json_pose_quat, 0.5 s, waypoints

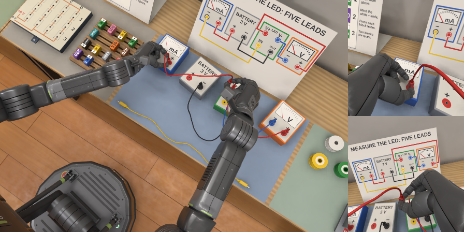R 729 -231 1015, 21 67 -71, 96 -29 1, 0, tips 18 36 124, 16 57 125, 7 45 62, -10 43 55, -22 42 51. L 704 16 880, 46 -50 -74, -75 -66 -2, 10, tips 15 -29 124, 15 -64 125, 6 -43 73, -10 -40 66, -22 -40 59. Base. Camera 373 -333 1873, 19 18 -96, 66 -75 -1
{"right": {"position": [0.729, -0.231, 1.015], "rotation": [0.225, -0.741, -0.553, -0.306], "gripper": 0.000, "thumb": [0.018, 0.036, 0.124], "index": [0.016, 0.057, 0.125], "middle": [0.007, 0.045, 0.062], "ring": [-0.010, 0.043, 0.055], "little": [-0.022, 0.042, 0.051]}, "left": {"position": [0.704, 0.016, 0.880], "rotation": [0.140, 0.847, -0.389, 0.334], "gripper": 0.010, "thumb": [0.015, -0.029, 0.124], "index": [0.015, -0.064, 0.125], "middle": [0.006, -0.043, 0.073], "ring": [-0.010, -0.040, 0.066], "little": [-0.022, -0.040, 0.059]}, "base": [0.000, 0.000, 0.000]}

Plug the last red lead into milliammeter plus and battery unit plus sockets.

{"right": {"position": [0.717, -0.178, 1.040], "rotation": [0.173, -0.822, -0.426, -0.336], "thumb": [0.018, 0.051, 0.119], "index": [0.018, 0.042, 0.119], "middle": [0.007, 0.045, 0.063], "ring": [-0.010, 0.044, 0.055], "little": [-0.021, 0.042, 0.051]}, "left": {"position": [0.676, 0.067, 0.934], "rotation": [0.157, 0.826, -0.428, 0.331], "gripper": 0.009, "middle": [0.006, -0.043, 0.074]}}
